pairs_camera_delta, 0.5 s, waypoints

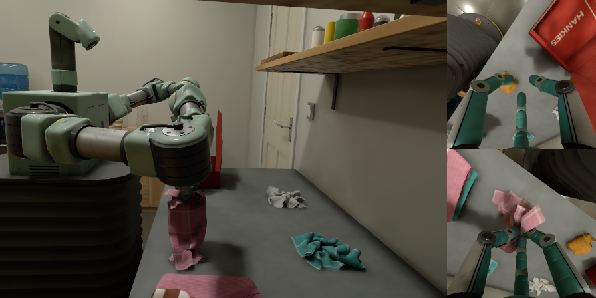R -100 116 812, -4 98 19, -9 -20 98, 0, tips 0 -13 147, 5 2 147, -5 3 147. L -147 3 1218, -4 98 20, 26 -18 95, 33, tips 0 24 147, 21 -12 147, -21 -12 146. Base. Camera 443, 4 -98 -20

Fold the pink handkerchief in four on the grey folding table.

R: position x=-9 y=+29 z=+73 rotation rx=+0.1 ry=+0.0 rz=+0.0 grip=+12 thumb thumb_x=+0 thumb_y=+17 thumb_z=-9 index index_x=-23 index_y=-12 index_z=-17 middle middle_x=+21 middle_y=-13 middle_z=-17 | L: position x=+0 y=+0 z=+0 grip=+1 thumb thumb_x=+0 thumb_y=+0 thumb_z=+0 index index_x=+0 index_y=+0 index_z=+0 middle middle_x=+1 middle_y=+1 middle_z=+0 | base forward=+0 left=+0 turn_left=+0.0
